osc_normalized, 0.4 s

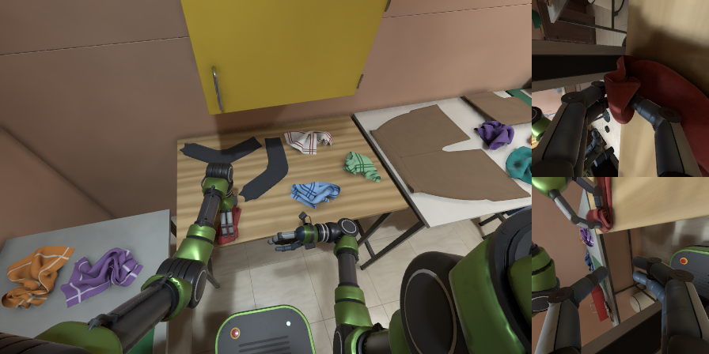R 368 -87 843, 5 88 -47, -2 -47 -88, 34, tips 0 -26 145, 12 25 147, -12 25 146. L 444 74 813, -78 1 -63, 63 -1 -78, 2, tips 0 9 143, 12 -10 146, -12 -9 146. Base. Head -9 54. Camera 105 -12 1622, 57 -9 -82, -15 -99 0

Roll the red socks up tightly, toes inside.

[0.000, 0.000, 0.000, 0.000, 0.000, 0.000, 0.46, 0.000, 0.000, 0.000, 0.000, 0.000, 0.000, 0.000, 0.000, 0.000, 0.052, -0.002, -0.009, 0.002, -0.220, 0.005, 0.95, 0.000, 0.071, 0.033, 0.000, -0.067, 0.027, 0.000, -0.066, 0.025, 0.000, 0.000, 0.000, 0.000, 0.000]
